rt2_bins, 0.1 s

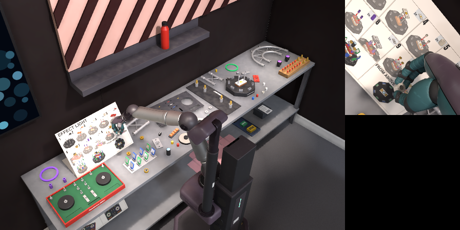R 613 234 176, 1 0 -100, 95 33 1, 9, tips 15 36 124, 23 60 125, 6 60 125, -10 42 56, -22 42 51. Base. Camera -677 925 1588, 56 -49 -67, -66 -75 -1

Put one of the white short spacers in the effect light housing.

0 128 128 128 128 128 128 255 128 128 128 128 128 128 128 128 128 128 128 128 128 128 128 128 128 128
